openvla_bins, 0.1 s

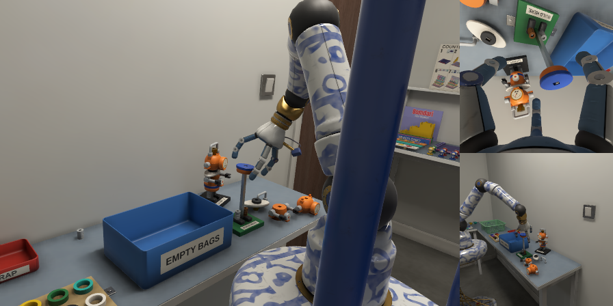R 64 41 1018, -52 82 24, -73 -28 -63, 116, tips 0 -61 147, 66 38 147, -52 30 146. Base. Camera 1305, 6 -96 -28

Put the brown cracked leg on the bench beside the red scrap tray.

129 129 128 129 123 128 179 128 128 128 126 127 128 130 127 128 128 128 128
